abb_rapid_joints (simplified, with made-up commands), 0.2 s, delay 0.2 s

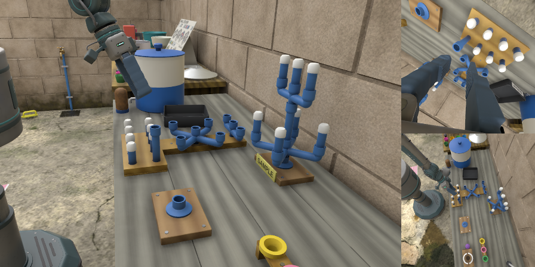R joints 46 37 121 0 -5 -38, 422 -411 192, 31 -33 -89, 19 94 -28, 36. Torso joints 261. Camera 101 -1097 401, 56 73 -40, 80 -60 2
MoveAbsJ [46.4,37.0,121.1,-0.1,-5.3,-38.2], v10, fine, tool0;
g_MoveTo 36.2;
Set_torso [260.7];

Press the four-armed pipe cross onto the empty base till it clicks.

MoveAbsJ [44.0,48.8,110.9,-29.8,-17.9,3.2], v600, fine, tool0;
